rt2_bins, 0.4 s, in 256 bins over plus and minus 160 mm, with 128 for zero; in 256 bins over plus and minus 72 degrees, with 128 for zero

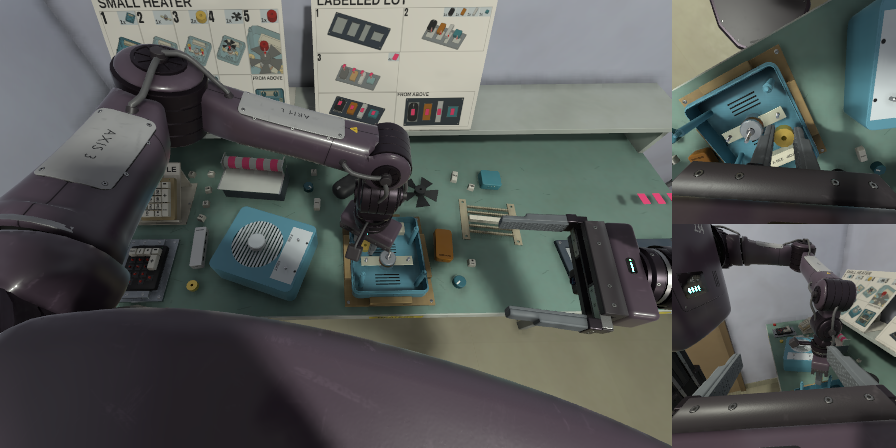R 310 -168 363, -4 98 -21, 100 5 5, 110. L 416 21 112, 3 2 -100, 28 96 3, 23. Base. Camera 120 13 706, 49 12 -86, 24 -97 0

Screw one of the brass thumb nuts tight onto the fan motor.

0 128 128 128 128 128 128 0 128 120 107 127 131 133 217 128 128 128
